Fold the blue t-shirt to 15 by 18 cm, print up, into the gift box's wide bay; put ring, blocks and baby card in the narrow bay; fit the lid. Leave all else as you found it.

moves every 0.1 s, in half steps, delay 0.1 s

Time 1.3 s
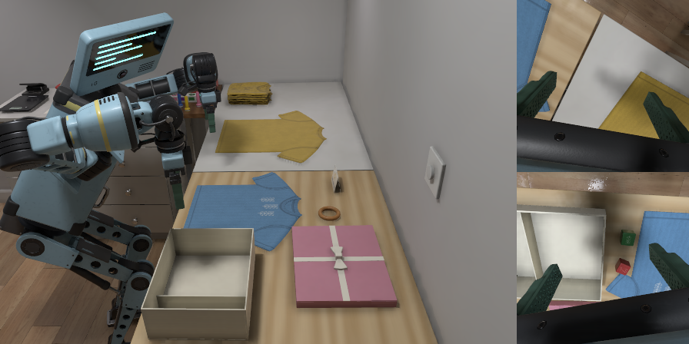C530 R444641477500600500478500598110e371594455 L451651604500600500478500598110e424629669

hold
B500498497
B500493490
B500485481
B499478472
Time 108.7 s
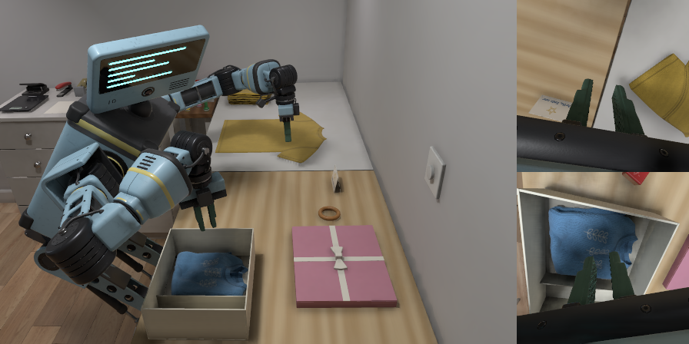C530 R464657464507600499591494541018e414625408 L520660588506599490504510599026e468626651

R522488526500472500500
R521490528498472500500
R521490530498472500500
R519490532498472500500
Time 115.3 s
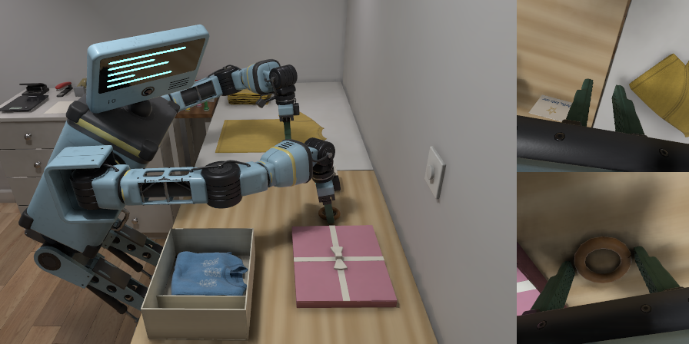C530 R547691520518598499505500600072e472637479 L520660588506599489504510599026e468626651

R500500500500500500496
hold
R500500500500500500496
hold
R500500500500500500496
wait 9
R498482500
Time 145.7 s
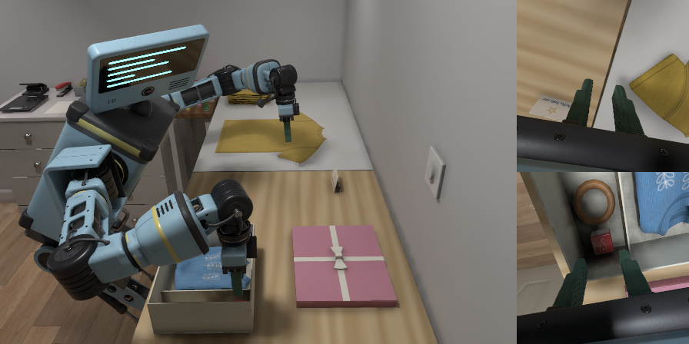C530 R482666424500600500501500600040e411635406 L520660588506599489504510599026e468626651

hold
R500500500
hold
R500500502500498500510
R496494513500492500500
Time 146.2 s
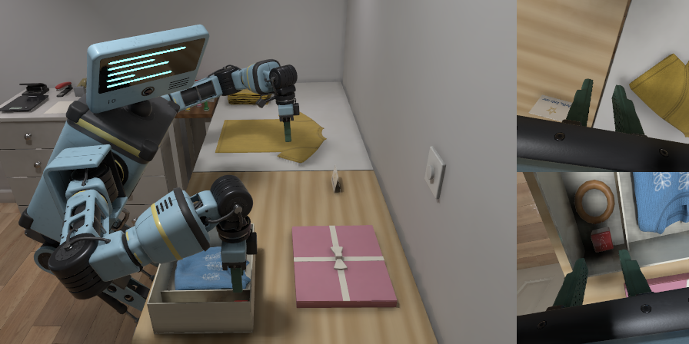C530 R482665424500600500501500600041e411635406 L520660588506599489504510599026e468626651

R489488527500484500500
R484482542500476500500
R481478551500470500500
R480480555500466500500
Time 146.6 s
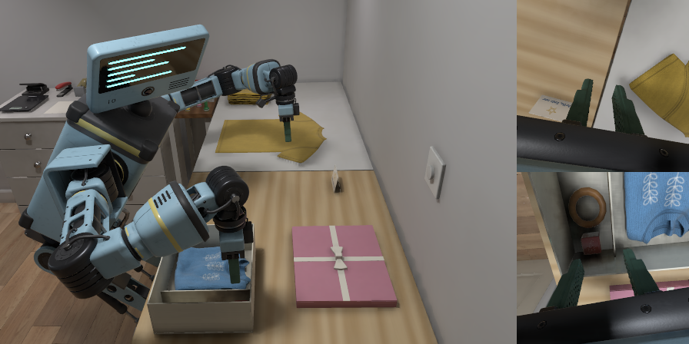C530 R479662432500600500484500599050e412634406 L520660588506599489504510599026e468626651

R480486555500466500500e506490503
R480494557500466502500e506490503 Le502496500
R478498557500466500500
R478502555502466500500
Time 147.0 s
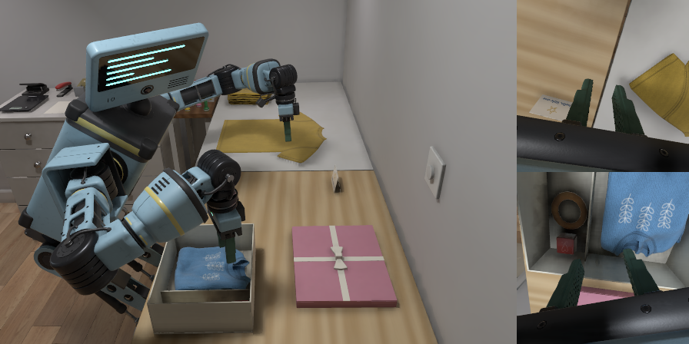C530 R474660444500600499459501591050e413632407 L520660588506599489504510599026e467625651

R480500555502466500500
R480500555502466502500
R478500555500466500500
R478500555500466500500
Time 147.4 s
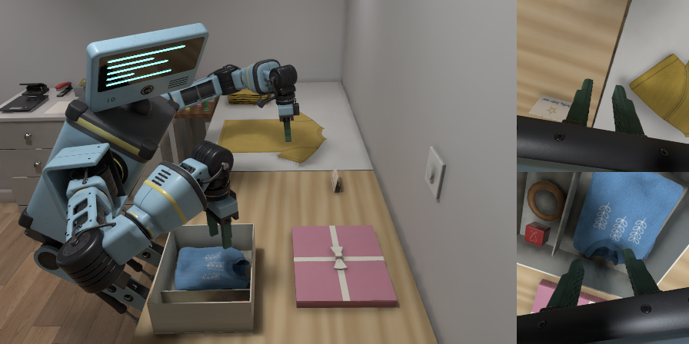C530 R470660456500600500437500578050e416632408 L520660588506599489504510599026e467625651

R478500555500466500500
R478500555502468502500e523490510 Le502500500
R476500555502468500500
R476500555500466500500
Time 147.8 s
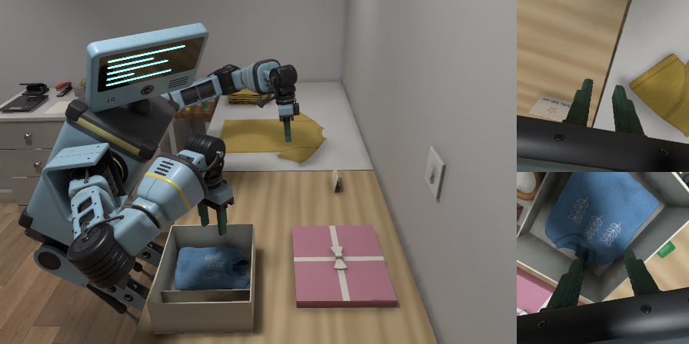C530 R465660468500600500420500560050e421631410 L520660588506599489504510599026e467625651

R476502555500466500500
R476502555500466500500
R476502557502466500500
R473504558502466502500e539488523 Le502500500
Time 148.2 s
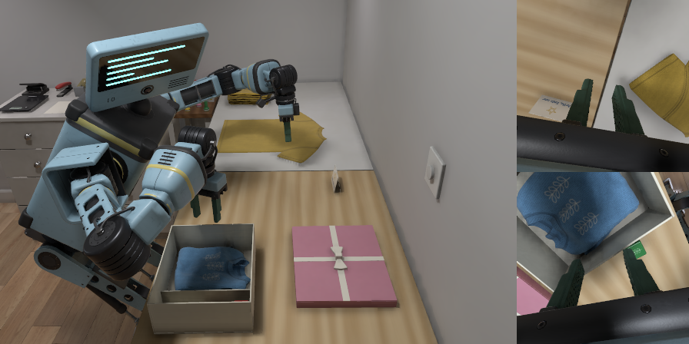C530 R459660480500600500407500537050e429630414 L520660588506599489504510599026e467625651

R471510560500464502500
R470524556500466500500
R473542548502472500500
R485560528502484500500
